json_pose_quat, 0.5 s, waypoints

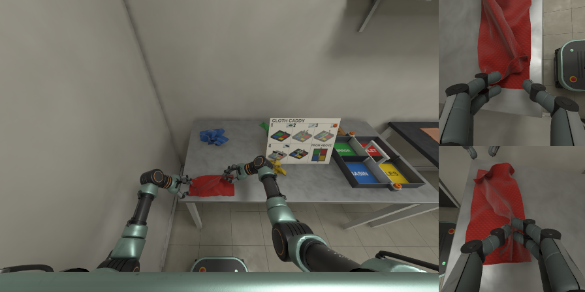R 548 -40 875, 15 69 -71, 98 -1 20, 0, tips 0 -8 147, 12 7 148, -12 8 148. L 485 169 863, 23 -47 -85, -96 0 -26, 32, tips 0 25 145, 12 -24 147, -12 -24 146. Base. Head 0 49. Camera 131 1 1610, 66 0 -75, 0 -100 0
{"right": {"position": [0.548, -0.040, 0.875], "rotation": [0.197, -0.628, -0.677, -0.329], "gripper": 0.000, "thumb": [0.000, -0.008, 0.147], "index": [0.012, 0.007, 0.148], "middle": [-0.012, 0.008, 0.148]}, "left": {"position": [0.485, 0.169, 0.863], "rotation": [0.079, 0.656, -0.704, 0.261], "gripper": 0.032, "thumb": [0.000, 0.025, 0.145], "index": [0.012, -0.024, 0.147], "middle": [-0.012, -0.024, 0.146]}, "base": [0.000, 0.000, 0.000], "head": [0.000, 0.849]}

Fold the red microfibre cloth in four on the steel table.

{"right": {"position": [0.616, -0.041, 0.855], "rotation": [0.164, -0.610, -0.687, -0.360], "thumb": [0.000, 0.012, 0.136], "index": [0.012, -0.008, 0.140], "middle": [-0.012, -0.008, 0.140]}}
